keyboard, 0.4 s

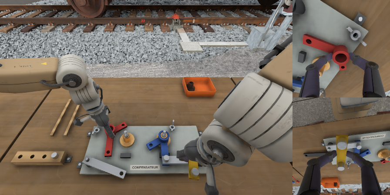R 140 422 158, 4 98 21, -99 0 17, 20, tips 0 -18 145, 0 18 146. L -155 513 320, 12 99 7, -50 0 86, 37, tips 0 26 146, 0 -27 146. Base. Head 0 45. Camera 543, 0 71 71, 100 0 0

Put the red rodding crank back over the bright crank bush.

R> x15 L> d2 r54 s2 x15 index 0 2 0
